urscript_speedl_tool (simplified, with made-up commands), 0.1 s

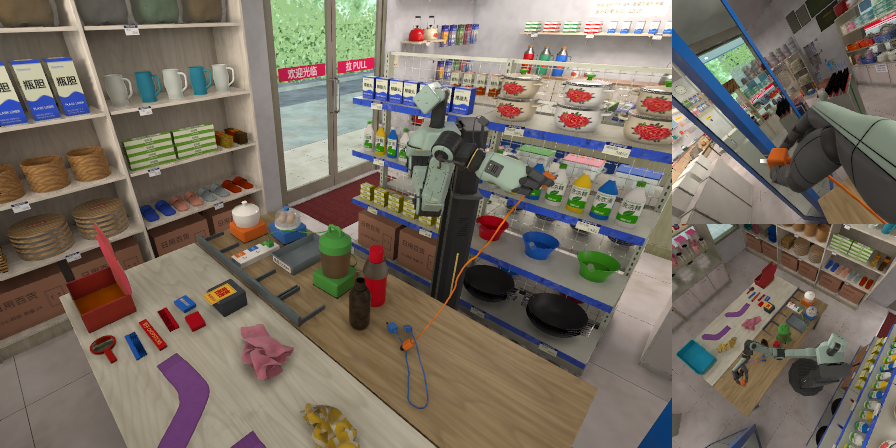R 541 381 896, 92 36 15, 16 0 -99, 15, tips 20 32 149, 21 78 150, 8 54 75, -13 52 67. Base. Camera 1043, -1 49 87, 100 1 0

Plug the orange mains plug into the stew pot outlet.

speedl(in_tool([0.020, -0.005, -0.014, -0.04, -0.01, 0.04]), a=5)
rq_move(254)
set_thumb([0.000, 0.000, 0.000])
set_index([0.000, 0.000, 0.000])
set_middle([0.000, 0.000, 0.000])
set_ring([0.000, 0.000, 0.000])
set_base([0.000, 0.000, 0.00])
